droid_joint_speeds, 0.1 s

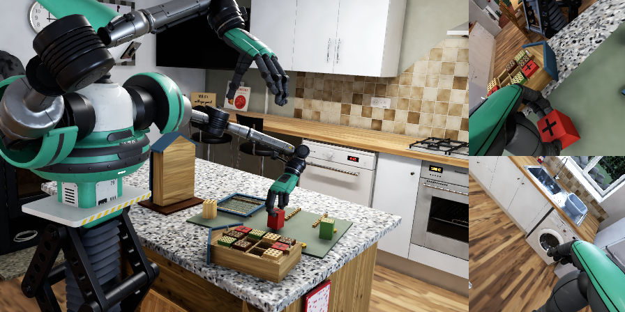R joints 121 22 -78 94 -96 100 -109, 431 8 525, 0 0 -100, 100 0 0, 96, tips 15 -12 123, 21 106 124, 4 106 125, -13 107 122, -28 104 102. L joints 11 77 -23 66 -67 95 53, 297 540 81, -1 1 -100, 24 97 1, 37, tips 15 -18 124, 24 -71 125, 7 -70 125, -10 -40 62, -21 -39 56. Torso joints 405. Base. Camera 797 -815 608, -43 87 -23, 89 45 5

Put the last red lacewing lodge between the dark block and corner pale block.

[0.00, 0.00, 0.00, -0.01, 0.00, -0.01, -0.01, 0.00, 0.000, 0.000, 0.000, 0.000, 0.000, 0.000, 0.000, 0.000, 0.000, 0.000, 0.000, 0.000, 0.000, 0.000, 0.000, 0.28, 0.08, 0.08, 0.26, 0.04, 0.14, 0.53, 0.77, 0.000, 0.000, 0.000, 0.000, 0.000, 0.000, 0.000, 0.000, 0.000, 0.000, 0.000, 0.000, 0.000, 0.000, 0.000, 0.000, 0.000, 0.000, 0.00]
